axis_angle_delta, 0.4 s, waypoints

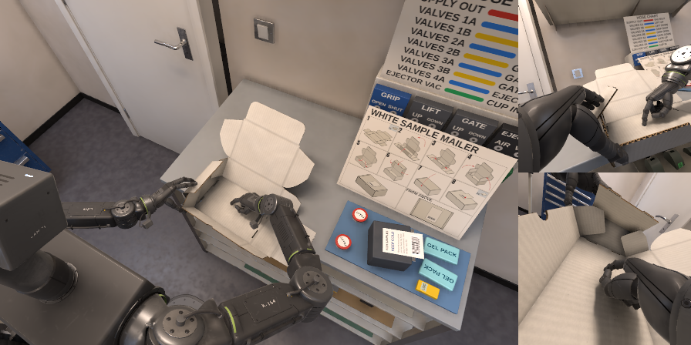R 487 -55 819, -18 21 -96, 37 92 13, 0, tips 27 65 79, 24 92 102, 4 33 53, -8 32 49, -19 31 46. L 420 107 905, 47 -57 -67, -83 -3 -56, 81, tips 13 11 103, 18 -90 104, 3 -90 105, -10 -90 102, -24 -88 86. Base. Camera 104 -388 1838, 46 30 -84, 49 -87 -5

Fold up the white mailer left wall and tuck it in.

right position: -0.4 -0.1 -1.1; rotation: -0.90 0.31 0.32 2.7; thumb: 0.0 0.0 0.0; index: -0.2 -2.5 0.4; middle: 0.0 0.0 0.0; ring: 0.0 0.0 0.0; little: 0.0 0.0 0.0
left position: 3.7 -1.6 -1.0; rotation: -0.02 0.99 -0.13 8.3; thumb: 0.0 -0.1 0.1; index: 0.0 0.2 0.1; middle: 0.0 0.0 0.0; ring: 0.0 0.0 0.0; little: 0.0 0.0 0.0
base: 0.0 0.0 0.0
